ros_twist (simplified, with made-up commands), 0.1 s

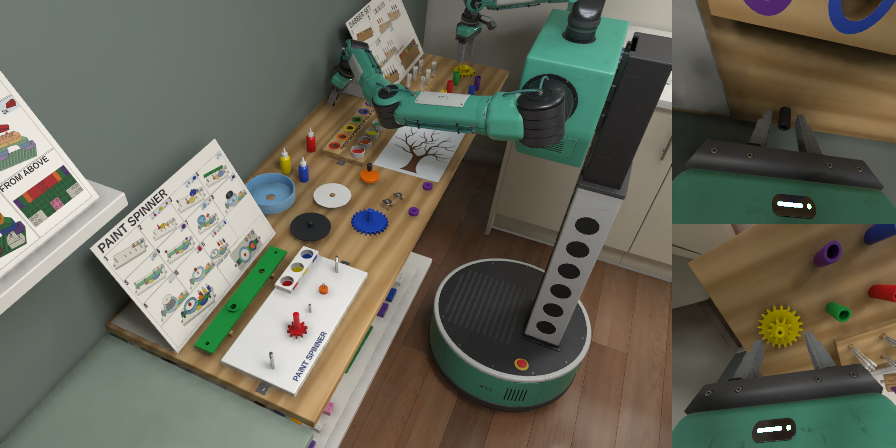R 446 -505 76, 0 0 -100, 20 98 0, 62. L 784 -82 26, 39 0 -92, -1 100 0, 35. Base. Camera -9 1470 1050, 33 -65 -68, -89 -45 0

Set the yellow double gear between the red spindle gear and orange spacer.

right_twist: {linear: {x: 0.000, y: 0.000, z: 0.000}, angular: {x: 0.00, y: 0.00, z: 0.00}}
right_gripper: {position: 0.062}
left_twist: {linear: {x: 0.000, y: 0.000, z: 0.000}, angular: {x: 0.00, y: 0.00, z: 0.00}}
left_gripper: {position: 0.000}
cmd_vel: {linear: {x: 0.000, y: 0.000}, angular: {z: 0.00}}
